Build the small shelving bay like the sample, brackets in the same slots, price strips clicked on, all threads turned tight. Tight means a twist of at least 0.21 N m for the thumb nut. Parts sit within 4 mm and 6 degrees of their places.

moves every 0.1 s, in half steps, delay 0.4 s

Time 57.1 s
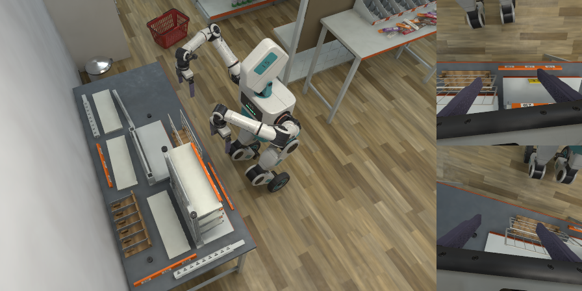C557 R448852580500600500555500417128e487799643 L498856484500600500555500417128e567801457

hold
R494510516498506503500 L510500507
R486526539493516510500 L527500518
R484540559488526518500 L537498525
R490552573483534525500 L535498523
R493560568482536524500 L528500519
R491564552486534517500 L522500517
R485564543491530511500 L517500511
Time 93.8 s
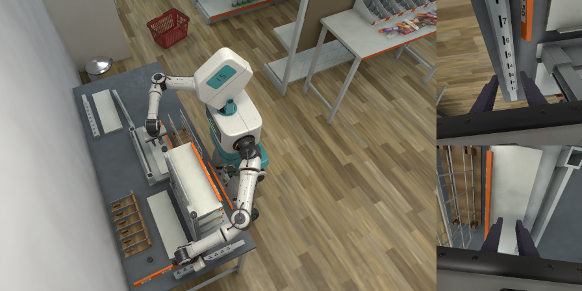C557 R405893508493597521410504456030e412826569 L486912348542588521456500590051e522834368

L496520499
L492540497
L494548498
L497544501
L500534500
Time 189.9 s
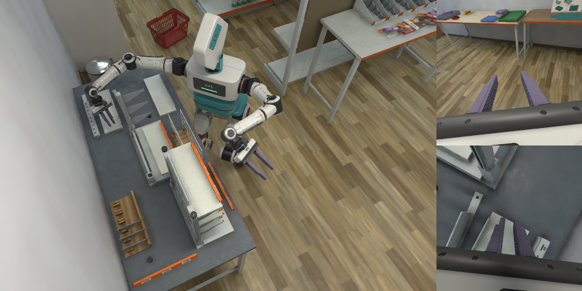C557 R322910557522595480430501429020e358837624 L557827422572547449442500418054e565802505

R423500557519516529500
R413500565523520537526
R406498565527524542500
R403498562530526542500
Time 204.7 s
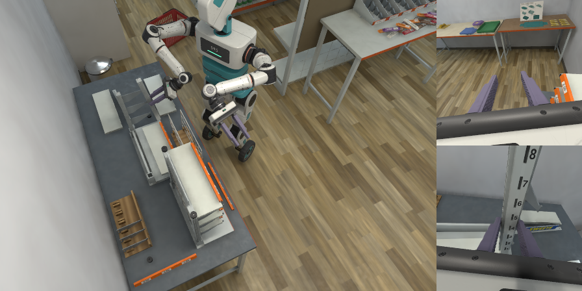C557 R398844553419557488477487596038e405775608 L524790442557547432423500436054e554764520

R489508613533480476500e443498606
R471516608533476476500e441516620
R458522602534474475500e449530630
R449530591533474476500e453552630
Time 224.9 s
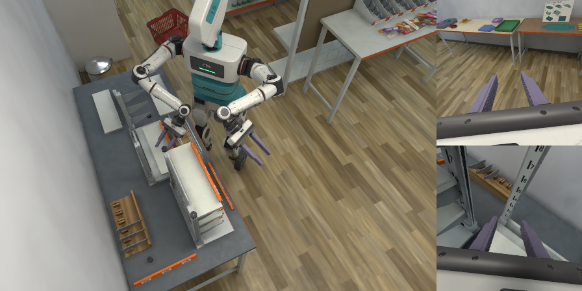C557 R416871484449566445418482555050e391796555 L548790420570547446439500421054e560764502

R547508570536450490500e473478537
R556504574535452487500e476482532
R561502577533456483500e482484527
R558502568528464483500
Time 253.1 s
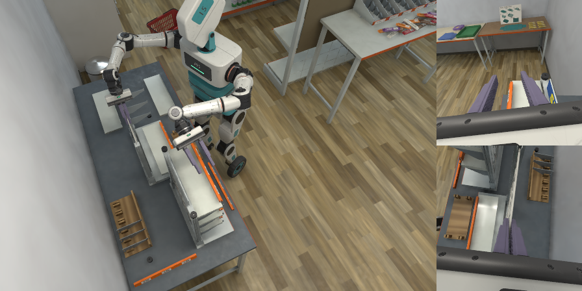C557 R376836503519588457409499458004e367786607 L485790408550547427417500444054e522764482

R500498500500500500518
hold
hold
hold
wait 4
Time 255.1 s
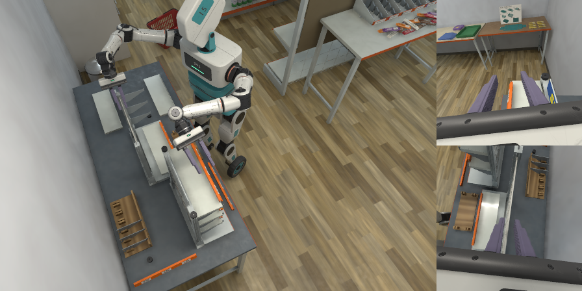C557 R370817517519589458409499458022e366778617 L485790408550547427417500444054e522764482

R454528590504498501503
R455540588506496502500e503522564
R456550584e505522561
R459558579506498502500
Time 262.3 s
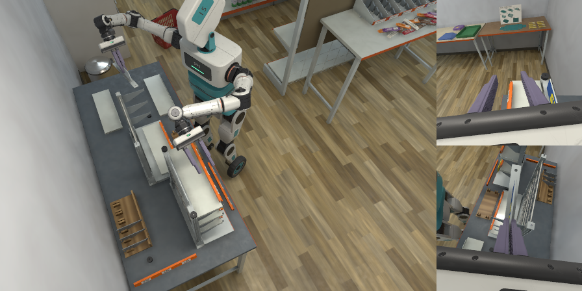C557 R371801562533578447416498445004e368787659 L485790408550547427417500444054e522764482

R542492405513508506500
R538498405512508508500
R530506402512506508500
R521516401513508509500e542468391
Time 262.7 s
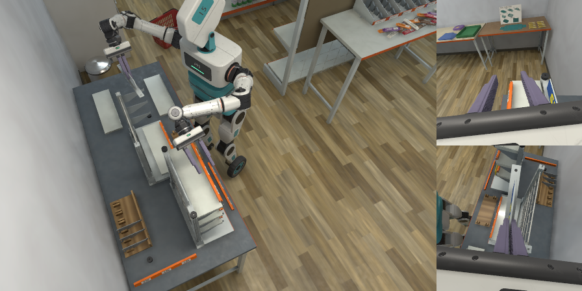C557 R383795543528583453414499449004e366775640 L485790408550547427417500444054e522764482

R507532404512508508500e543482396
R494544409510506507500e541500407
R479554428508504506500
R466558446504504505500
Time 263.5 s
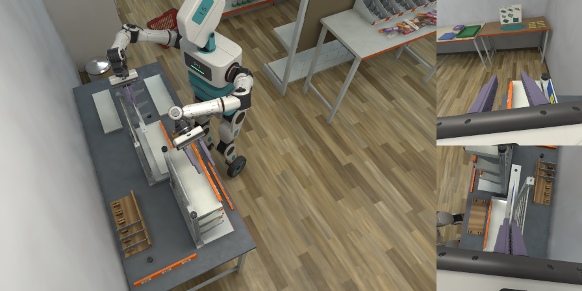C557 R391803502515593468410500457004e380765595 L485790408550547427417500444054e522764482

hold
R499498502
hold
R497498498
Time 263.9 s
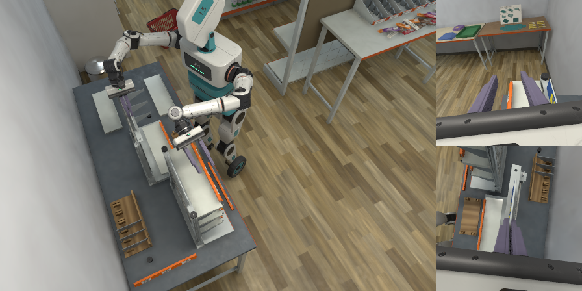C557 R385812497514594469409500458004e381770590 L485790408550547427417500444054e522764482

R492500497
R491502496
R491502496500502500500
R491502496
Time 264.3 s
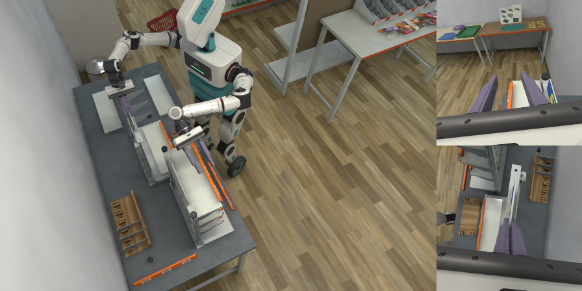C557 R385812497514594469409499458004e381770590 L485790408550547427417500444054e522764482

R491502496500500500500
R491502496
R492502497
R492504497500500500500
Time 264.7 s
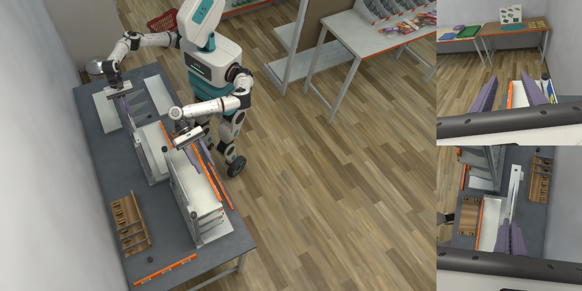C557 R383812496514594468409500458004e382770589 L485790408550547427417500444054e522764482

R494506498
R497508501
R499510502
R498510499
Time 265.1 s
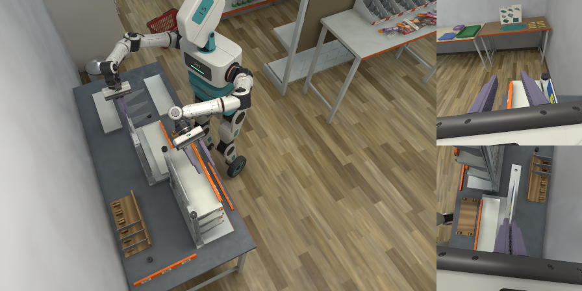C557 R381813495514594468409500458004e382771588 L485790408550547427417500444054e522764482

R498512499501500498500
R499514502
R499516502
R499514502
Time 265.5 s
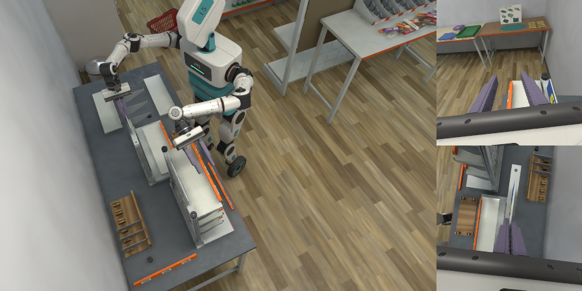C557 R380815495514594468409500458004e381772588 L485790408550547427417500444054e522764482

R500500500503500502500
hold
hold
hold
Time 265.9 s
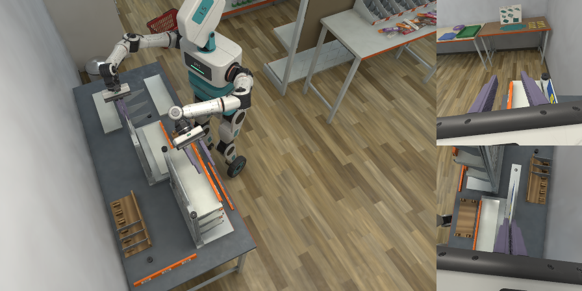C557 R380816495516593466409500458004e380773589 L485790408550547427417500444054e522764482

hold
hold
R501494503506500502500
R501490503
R502488501506500502500
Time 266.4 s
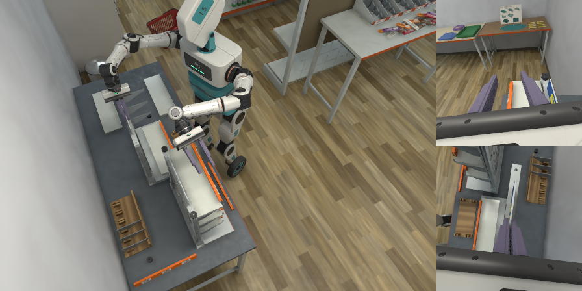C557 R380816495515593467409500458004e380773589 L485790408550547427417500444054e522764482

R502486501
hold
hold
hold
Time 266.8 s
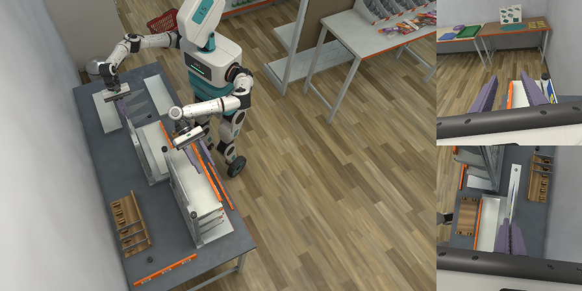C557 R380815495515594469409501458004e382772587 L485790408550547427417500444054e522764482

hold
R500500500
R500504500497500501500
R498508499
R500510500
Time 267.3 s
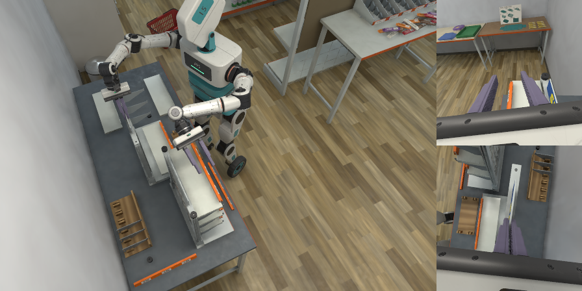C557 R380813495515594470409501458004e383771586 L485790408550547427417500444054e522764482

R500510500
R497510501
R497510501
R500510500
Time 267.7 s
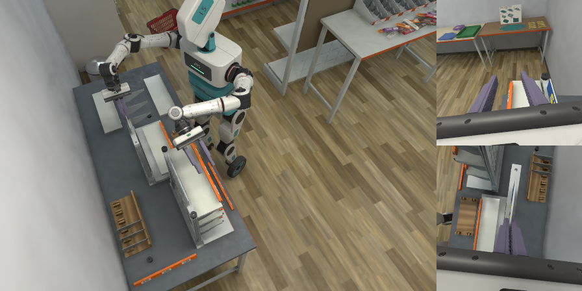C557 R380815495515594469409500458004e382772587 L485790408550547427417500444054e522764482

R500508500
R500504500
hold
hold
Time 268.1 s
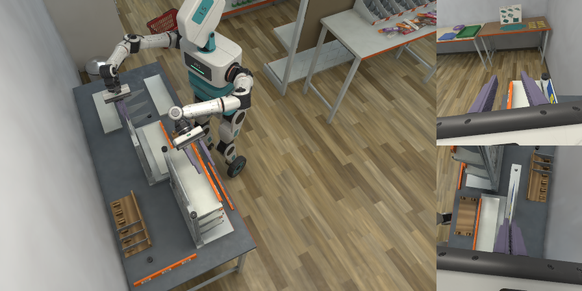C557 R380817495515594469409500458004e381773587 L485790408550547427417500444054e522764482

R500502500498500499516
hold
hold
R498502499
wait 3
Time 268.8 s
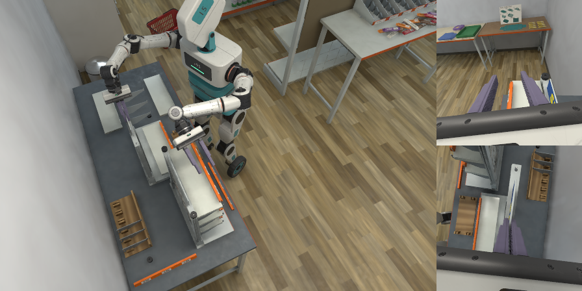C557 R380818495514594469409500458004e381774587 L485790408550547427417500444054e522764482

hold
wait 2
R497480508 L508524513517510492500
R494462516 L515546524536520486500
R495454518 L522550532546526485500
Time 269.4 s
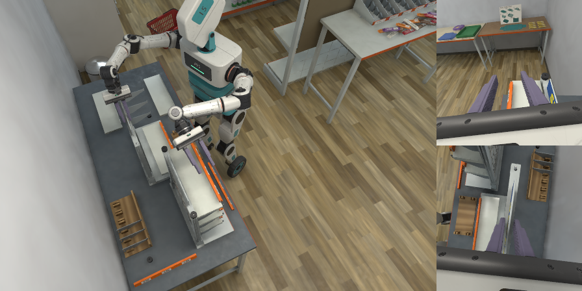C557 R380818495514594469409500458020e381774587 L485790408550547427417500444054e522764482

R497460515 L523548537552530484497
R503466507500502500500 L522548539552536484500
R515472503 L521548541551538486500
R532476502501502498500 L521548541548542486500
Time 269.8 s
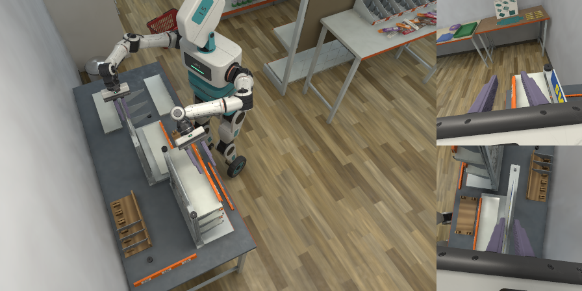C557 R379814496515594469409500458020e381772589 L486795410547554430414512451054e526765481

R545482501501502498500 L521548541546544490492
R544496499 L520550542543546490500
R538506494500498500500 L520554542540550491496
R530508491 L518556541539552492500
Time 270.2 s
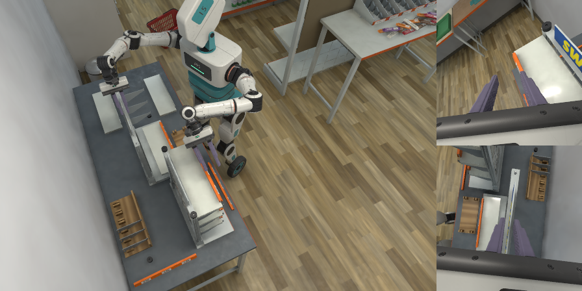C557 R380806498514594468409500459020e382769589 L491806419538573443408535484051e536767481

R526506491500498500500 L516558540536554493497
R515502496 L515560539533556493500e544528506
L515562539531556494500e540524508
L513564538529558496500
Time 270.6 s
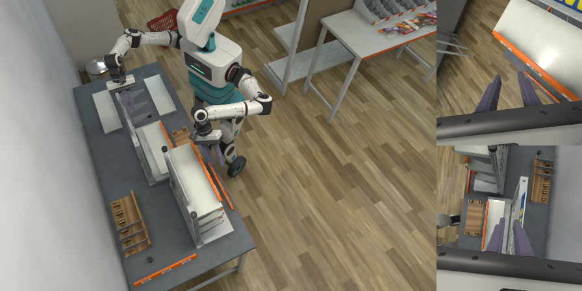C557 R389805498515594469409501459020e383767590 L496817428526587458414541530039e548773481

L512566537526560498500
L513570535523560498500
L511574534521560497500
L508576532520562499500
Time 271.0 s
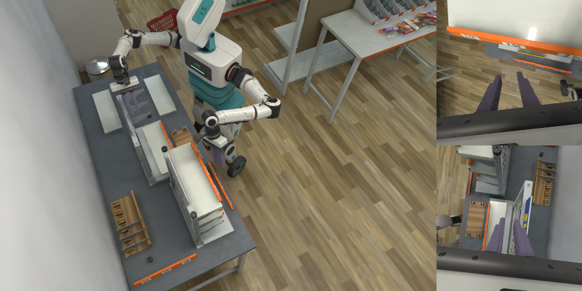C557 R393806497515594469409501458020e384767589 L499830437516595472438532572036e558779482

L506580531516564501500
L505584528513564502500
L503586524512564501500
L500592522510564499500
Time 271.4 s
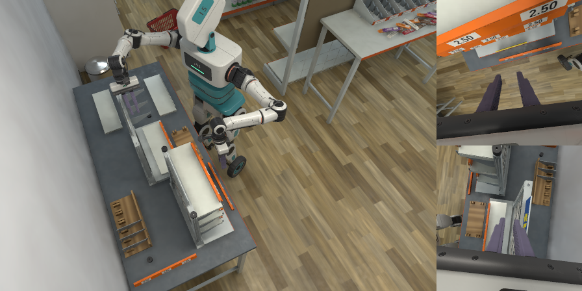C557 R393805497515594469409501458020e384767589 L502843444508598483472519594036e566787483

L498598518507564500500e497512498
L496602514507564500500
L492604509504562501500
L491608506503558499500
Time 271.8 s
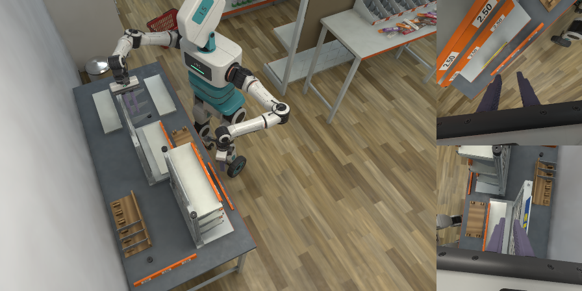C557 R393805497515594469409501459020e384767589 L503864451502600493526507596036e571794485

L492606502503552499500
L491598499503542499500
L492588497502532501500
L494568498499520502500
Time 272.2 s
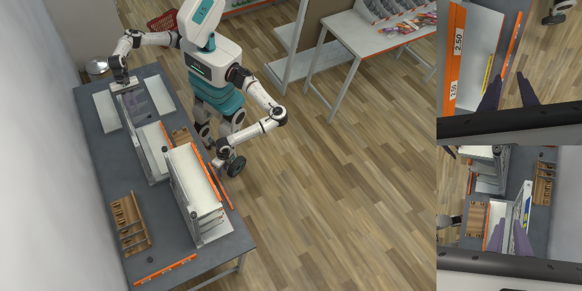C557 R392805497515594469409501459020e384767589 L502887454500600498568502573036e568797483

L497546501499512502500
R500500500 L498522499
hold
L500500500
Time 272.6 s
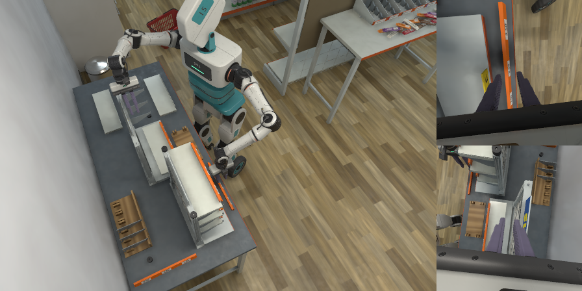C557 R392806497515594469409501459020e384767589 L500909454500600500588500547036e559802479

hold
L500502500
L498520499
L494538498501500498500
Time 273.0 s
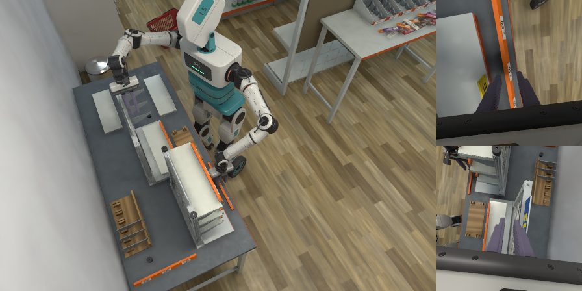C557 R392806497515594469409501459020e384767589 L499915454500600500591500543036e556804478

L496542499
L498538499
L500532500
L500522500
L498510499
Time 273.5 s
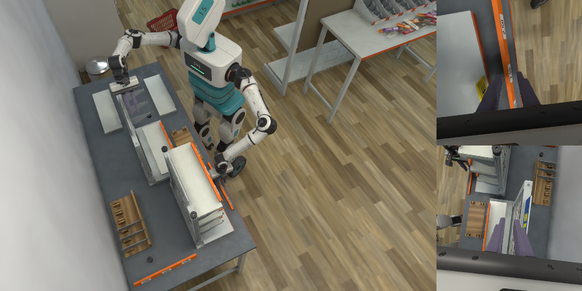C557 R392806497515594469409501459020e384767589 L499919454500600500590500543036e553806477

L500504500
hold
L500500500500498500464
hold
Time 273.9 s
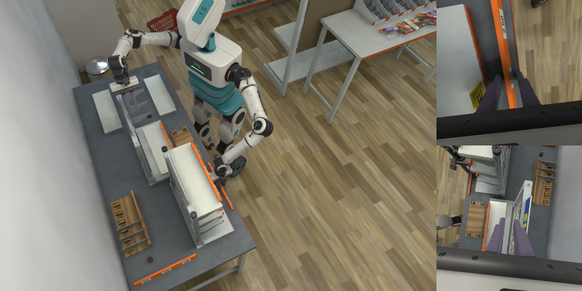C557 R392806497515594469409501459020e384767589 L499926454500600500590500543036e550809476

L500498500500500500500
hold
hold
hold
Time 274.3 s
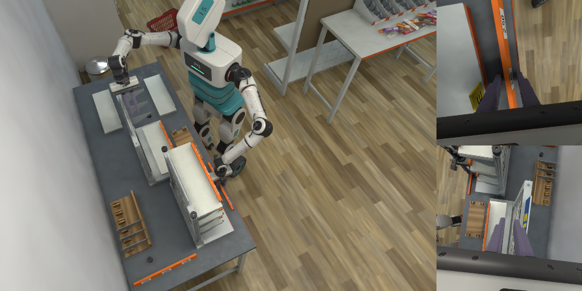C557 R392806497515594469409501459020e384767589 L499927454500600500590500543036e550809476

hold
hold
R514500514 L500480500
R526502530 L501460503
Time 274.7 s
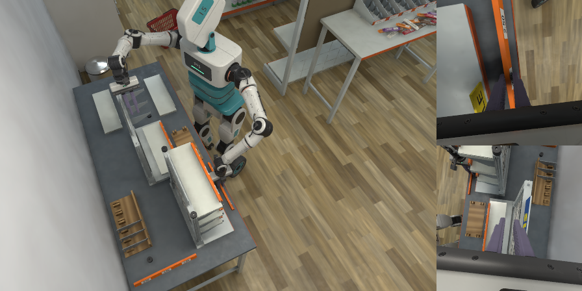C557 R392806497515594469409501459020e384767589 L499927454500600500590500543016e550809476

R530500535 L499454519500498500500
R526500532 L498460539500496500500e535492512
R524500526e490488525 L491466564500492500500e531498511
R520500521 L485470584503490499500
R511500512 L475474591503490499500
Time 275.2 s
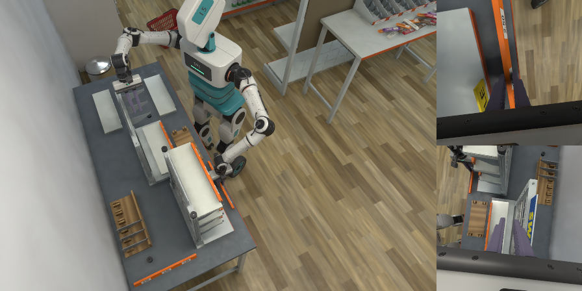C557 R396806501515594469409501459020e382766592 L499921454500600500590500543016e552807477

R502502504 L465478592501490498500
L454478587501490498500
L445478581503488499500
L435476575502486501500e436500481
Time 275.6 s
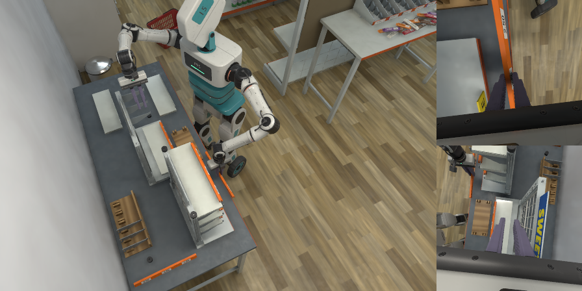C557 R401806506515594469409500459020e379764598 L496914470500600500587500549016e558806479

L430474569502486501500e426498481
L424472560503488499500e416500485
L422470556503486499500e411496489
L419468552500486500500e412498494
